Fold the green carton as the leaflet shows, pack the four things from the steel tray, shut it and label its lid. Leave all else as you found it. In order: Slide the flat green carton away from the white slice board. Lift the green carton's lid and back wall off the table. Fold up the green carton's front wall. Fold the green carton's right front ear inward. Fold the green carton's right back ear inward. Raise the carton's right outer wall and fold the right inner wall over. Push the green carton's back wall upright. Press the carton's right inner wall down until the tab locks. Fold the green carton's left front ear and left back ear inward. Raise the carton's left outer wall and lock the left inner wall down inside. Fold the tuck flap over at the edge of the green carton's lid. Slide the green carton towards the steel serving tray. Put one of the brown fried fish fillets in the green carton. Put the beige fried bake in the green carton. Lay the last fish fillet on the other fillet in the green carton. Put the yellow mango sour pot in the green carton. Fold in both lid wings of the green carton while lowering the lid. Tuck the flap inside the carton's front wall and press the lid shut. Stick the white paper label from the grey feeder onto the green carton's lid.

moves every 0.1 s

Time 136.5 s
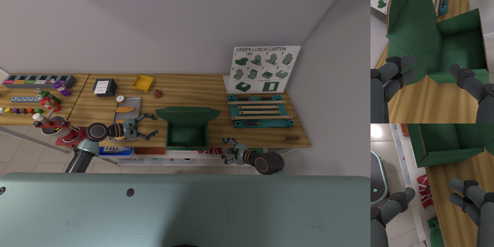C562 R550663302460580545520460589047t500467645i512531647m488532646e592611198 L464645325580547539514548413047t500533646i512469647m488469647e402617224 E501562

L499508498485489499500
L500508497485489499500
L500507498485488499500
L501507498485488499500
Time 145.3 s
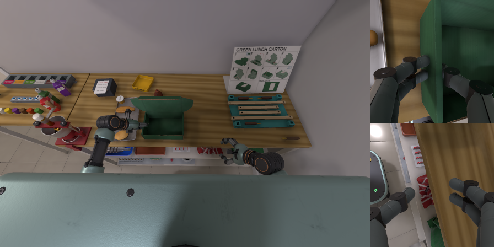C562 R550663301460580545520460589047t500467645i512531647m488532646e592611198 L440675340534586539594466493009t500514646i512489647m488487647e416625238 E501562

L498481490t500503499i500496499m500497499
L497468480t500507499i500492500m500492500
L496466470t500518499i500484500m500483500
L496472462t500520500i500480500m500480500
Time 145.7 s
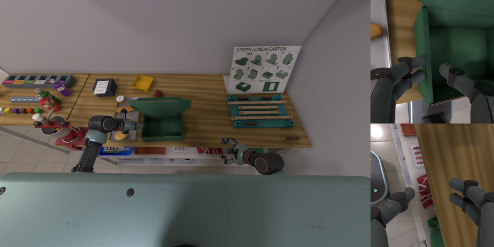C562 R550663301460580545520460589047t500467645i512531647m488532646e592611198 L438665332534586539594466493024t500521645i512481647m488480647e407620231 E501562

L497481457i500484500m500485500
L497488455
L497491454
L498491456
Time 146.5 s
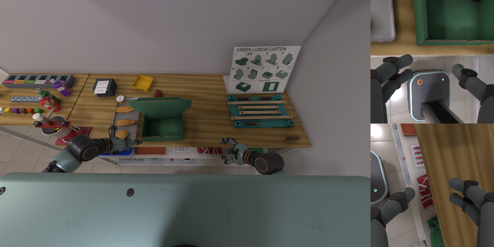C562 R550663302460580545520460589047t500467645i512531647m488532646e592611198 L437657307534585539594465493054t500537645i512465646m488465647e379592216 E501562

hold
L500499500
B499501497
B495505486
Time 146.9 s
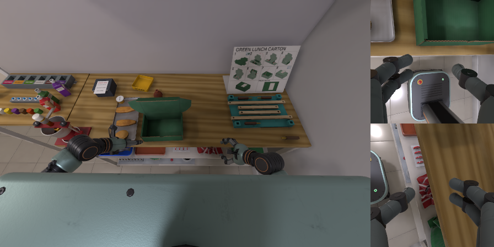C562 R550663301460580545520460589047t500467645i512531647m488532646e592611198 L437657307534586539594465493054t500537645i512465646m488465647e379592216 E501562

B490510471
B486515455
B483519444
B479522434
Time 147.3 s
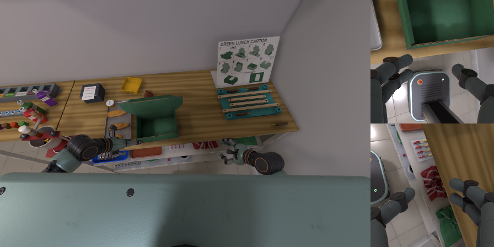C562 R550663301460580545520460589047t500467645i512531647m488532646e593611201 L437657307534586539594466493054t500537645i512465646m488465647e380592215 E501562

B477524428
B477525426
B478525427
B480523432
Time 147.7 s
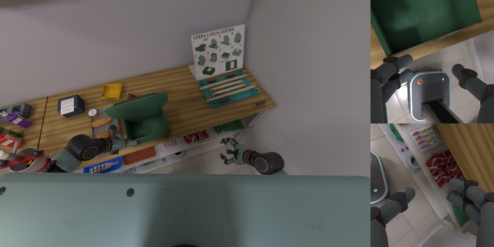C562 R550663302460580545520460589047t500467645i512531647m488532646e594611202 L437657307534586539594466493054t500537645i512465646m488465647e380592215 E501562

B483520442
B486516454
B489511467
B494505482
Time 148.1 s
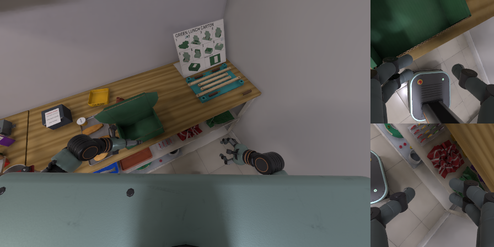C562 R551663302460580545520459589047t500467645i512531647m488532646e593611199 L438657307534585539594465493054t500537645i512465646m488465647e380592217 E501562

hold
hold
hold
hold
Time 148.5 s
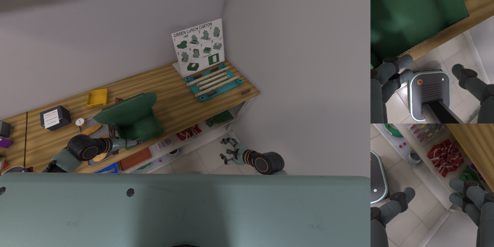C562 R550663301460580545520460589047t500467645i512531647m488532646e592611198 L437657307534586539594466493054t500537645i512465646m488465647e379592216 E501562

hold
hold
hold
hold
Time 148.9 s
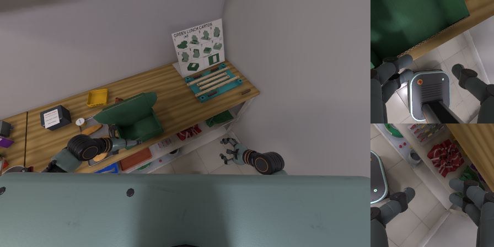C562 R550663302460580545520460589047t500467645i512531647m488532646e592611198 L437657307534585539594465493054t500537645i512465646m488465647e379592217 E501562

hold
E509498
E534496
E569492
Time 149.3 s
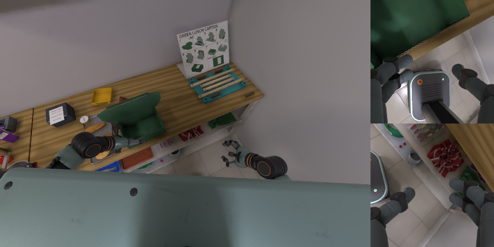C561 R555663298463580547526460588047t500467645i512531647m488532646e589611192 L442658311537586536593465487054t500537645i512465646m488465647e378592225 E504561

E602489
E623486
E626486
E613487
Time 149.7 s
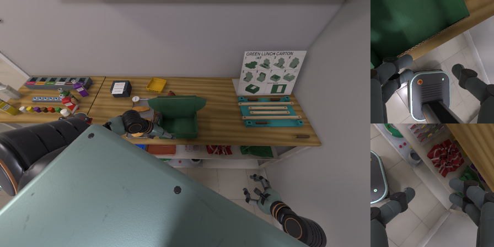C558 R578664265490580559564460565047t500467645i512531647m488532646e559612155 L486658330550586515576465445054t500537645i512465646m488465647e388593284 E533558

E583491
hold
hold
hold
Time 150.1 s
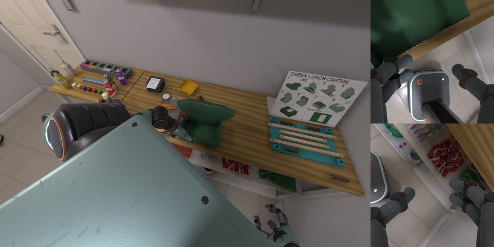C557 R583665247503580560577460550047t500467645i512531647m488532646e540612144 L507659331552586503562465429054t500537645i512465646m488465647e402593307 E545557

hold
hold
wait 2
L503478507501497503500t500504500i500495500m500495500
L505457515502493507500
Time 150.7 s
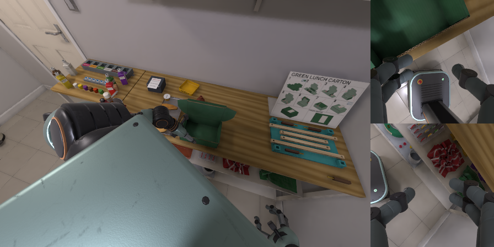C557 R583665247503580560577460549047t500467645i512531647m488532646e540612145 L508656332551586504563466430056t500537645i512465647m488464647e403591311 E546557

L506447519503492509500m500496500
L505449520502492509500
L502451522502492510500
L499452525502492511500
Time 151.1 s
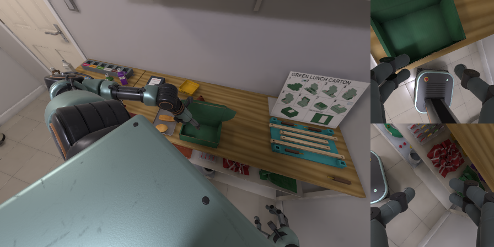C557 R583665247503580560577460549047t500467645i512531647m488532646e540612144 L509635341537592512575478437063t500540645i512461646m488461647e408575331 E546557

L495454528501493512500
L491458532500494513500
L485467537499497514500
L480477540497499515500
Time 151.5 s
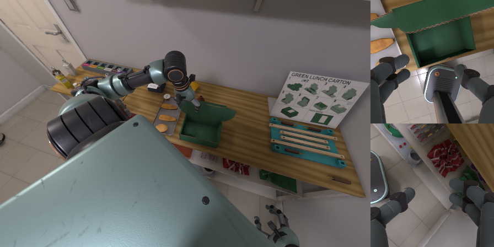C557 R583665247503580560577460549047t500467645i512531647m488532646e540612144 L505617355519597515582493444063t500540645i512461646m488461647e420586336 E546557

L474489542496502515500
L471500541496505514500
L468512541496508512500
L468520539495511511500
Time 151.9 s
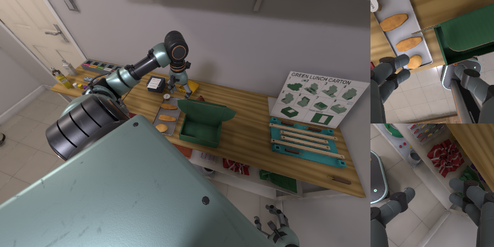C557 R583665247503580560577460549047t500467645i512531647m488532646e540612144 L493617372500600508579505439063t500540645i512461646m488461647e425587339 E546557

L470527535495514510500
L474531532495515508500
L478534529496516507500
L480534527496517506500
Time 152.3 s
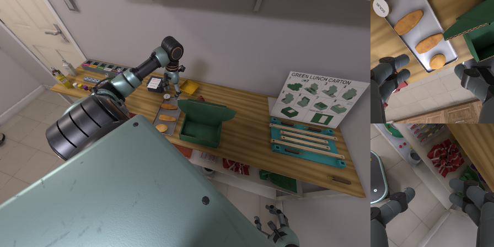C557 R583665247503580560577460549047t500467645i512531647m488532646e540612144 L481630386489599500563507423063t500540645i512461646m488461647e429592337 E546557

L484533523497518505500
L486533521497518505500
L490531519497518504500
L492530518498518504500
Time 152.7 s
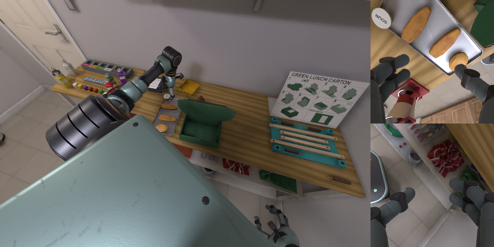C557 R583665247503580560577460549047t500467645i512531647m488532646e540612144 L475644396482598498541505409063t500540645i512461646m488461647e436599336 E546557

L495528516498518504500
L497527514498519503500
L499525513498519503500
L501523512499519503500
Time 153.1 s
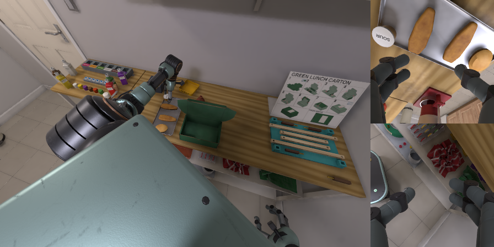C557 R583665247503580560577460549047t500467645i512531647m488532646e540612144 L473656403477597499515503401063t500540645i512461646m488461647e445604335 E546557

L503522511499519502500
L504521511499519502500
L506519510499518502500
L507518508499518503500
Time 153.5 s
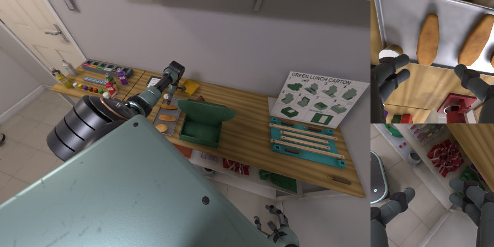C557 R583665247503580560577460549047t500467645i512531647m488532646e540612144 L475665408474597503488500401063t500540645i512461646m488461647e453606335 E546557

L504510505500511502500
L501503501
hold
hold
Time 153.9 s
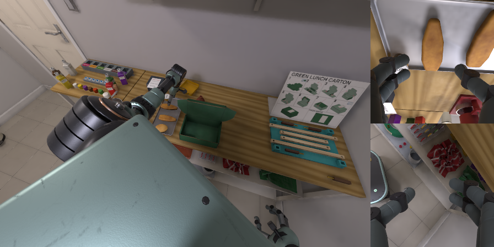C557 R583665247503580560577460549047t500467645i512531647m488532646e540612144 L476668409473596506478500402063t500540645i512461646m488461647e455607335 E546557

hold
L490515500t500497500i500503500m500503500
L482529501t500496500
L482530500t500497500i500503500m500503500
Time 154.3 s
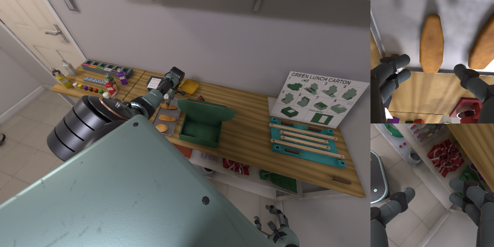C557 R583665247503580560577460549047t500467645i512531647m488532646e539612144 L472674410473596506478500402059t500538645i512462646m488462647e455607335 E546557

L489520501t500497500i500502500m500502500
L494515500t500500501
L496513500t500501500
L496513499t500501500
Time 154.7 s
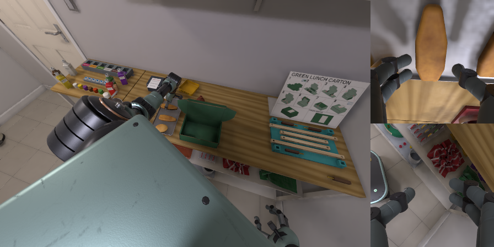C557 R583665247503580560577460549047t500467645i512531647m488532646e540612144 L469682410473596506478500402056t500537646i512464647m488464647e456608334 E546557

L496511500
L497507500
L499502500t500496500i500504500m500504500
Lt500495500i500505500m500505500
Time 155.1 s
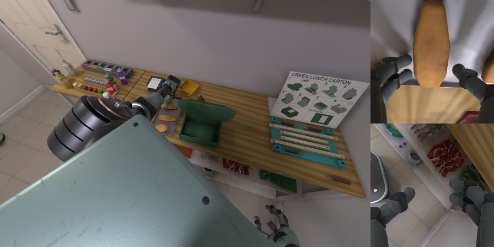C557 R583665247503580560577460549047t500467645i512531647m488532646e540612144 L467686410473596506478500402056t500537646i512464647m488464647e458608335 E546557

L500499500t500495500i500505500m500505500
Lt500495500i500505500m500505500
L500500500t500495500i500505500m500505500
L500500500t500499500i500505500m500501500
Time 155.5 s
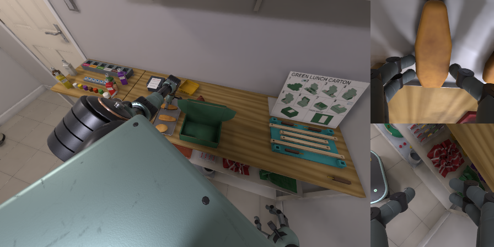C557 R583665247503580560577460549047t500467645i512531647m488532646e540612144 L468686411473596506478500402046t500532646i512469647m488469647e458607335 E546557

L500500500t500499500i500501500m500501500
L500500500t500495499i500502500m500504499
Lt500492498i500504499m500506498
hold
Lt500492498i500505499m500506499
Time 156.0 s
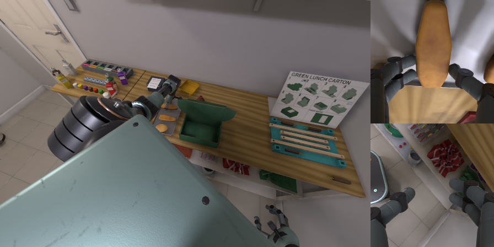C557 R583665247503580560577460549047t500467645i512531647m488532646e540612144 L468686411473596506478500402043t500531645i512471646m488470646e459607336 E546557

L500497499
L500493499
L499487499
L499483499
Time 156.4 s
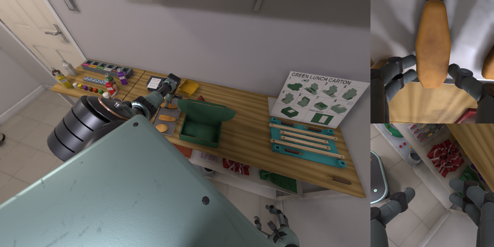C557 R583665247503580560577460549047t500467645i512531647m488532646e540612144 L468683411473596506478500402043t500530645i512471646m488470647e457607335 E546557

L499481499
L500481499
L500488499
hold
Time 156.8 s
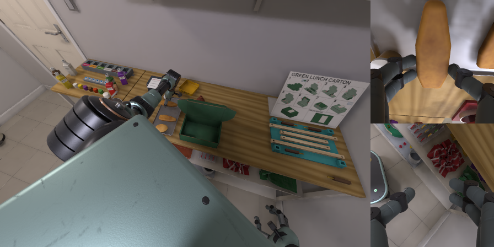C557 R583665247503580560577460549047t500467645i512531647m488532646e540612144 L468677411473596506478500402043t500530645i512471646m488470647e454607335 E546557

hold
hold
L494494495498507498500
L488489490496514497500
L485491486495517496500
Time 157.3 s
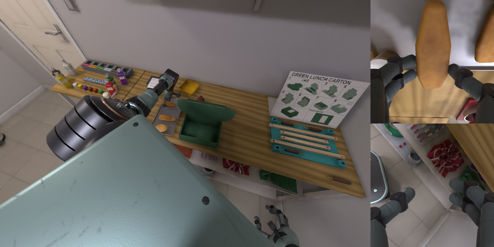C557 R583665247503580560577460549047t500467645i512531647m488532646e539612144 L465676409475597506469498405043t500530645i512471646m488470647e448607334 E546557

L485495485495518496500
L488497484495518496500
L491496482496518496500
L493494480496519496500
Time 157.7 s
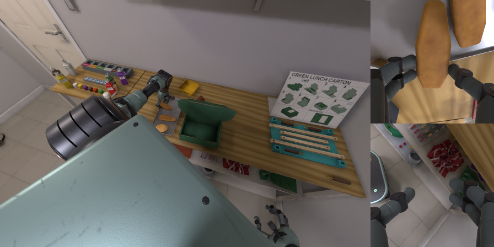C557 R583665247503580560577460549047t500467645i512531647m488532646e540612144 L461674403482598505445494417043t500530645i512471646m488470647e435605330 E546557

L495493478496519495500
L499492477497518495500
L502491475497518495500
L505489473498519495500
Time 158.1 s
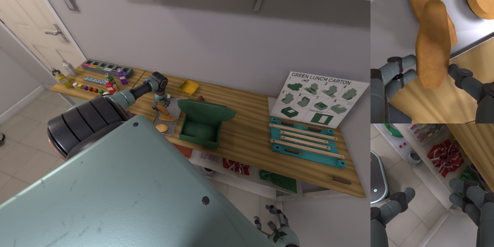C557 R583665247503580560577460549047t500467645i512531647m488532646e540612144 L461672394490599504424495435043t500530645i512471646m488470647e421598327 E546557

L508488471499518495500
L513487469500519495500
L517487468500518496500
L522486467501519496500
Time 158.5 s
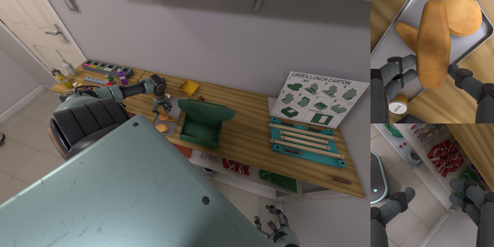C557 R583665247503580560577460549047t500467645i512531647m488532646e540612144 L466667381498600506409501458043t500530645i512471646m488470647e411586327 E546557

L526486466502519495500
L530486466504518495500
L534487466505517496500
L539489468507517497500
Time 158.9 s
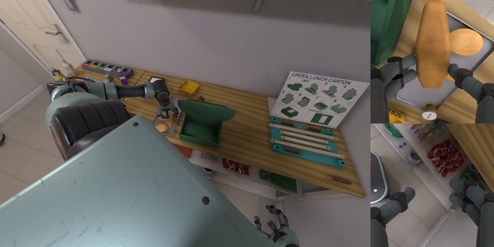C557 R583665247503580560577460549047t500467645i512531647m488532646e540612144 L479662367506599511402508484043t500530645i512471646m488470647e407580327 E546557

L541490473509516497500
L541493478510514498500
L538496484510512500500
L536499488510510501500
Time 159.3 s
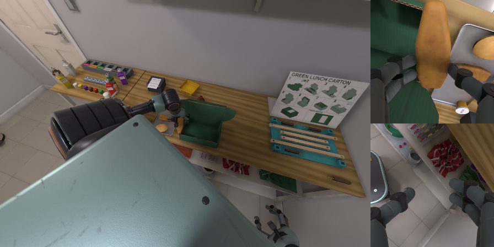C557 R583664247503580560577460549047t500467645i512531647m488532646e540612144 L496659359512597522401511507043t500530645i512471646m488470647e417607311 E546557

L535502493511508501500
L535504496511507502500
L535509500511507503500
L537517505512507504500
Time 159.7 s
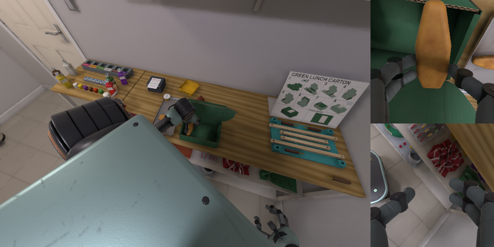C557 R583665247503580560577460549047t500467645i512531647m488532646e540612144 L510661358512593536402506519043t500530645i512471646m488470647e441627291 E546557

L531525508507505505500
L518534508498503504500
L506539508491501503500
L500539507489500503500
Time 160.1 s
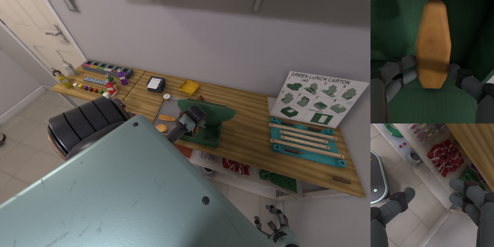C557 R583665247503580560577460549047t500467645i512531647m488532646e539612145 L519675362508593535403500524043t500530645i512471646m488470647e456630287 E546557

L499532505491500502500
L499523502
L499514499499500500500
L500506498
